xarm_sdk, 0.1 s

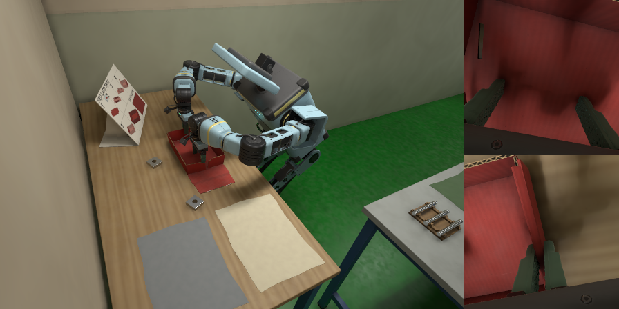R 512 -136 852, 0 0 -100, 3 -100 0, 9. L 511 54 815, 0 0 -100, 2 -100 0, 91. Base. Camera 878 1029 1688, -38 -68 -63, -89 45 6
right.set_servo_cartesian([512.1, -135.9, 851.6, 179.7, -0.1, 1.6])
right.set_gripper_position(66)
left.set_servo_cartesian([511.1, 53.9, 814.8, 180.0, -0.1, 1.3])
left.set_gripper_position(702)
base.move(0.0, 0.0, 0.0)

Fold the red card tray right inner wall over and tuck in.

right.set_servo_cartesian([513.1, -135.9, 843.1, 179.6, 0.2, 1.7])
right.set_gripper_position(45)
left.set_servo_cartesian([511.2, 54.9, 803.9, 180.1, 0.4, 1.2])
left.set_gripper_position(708)
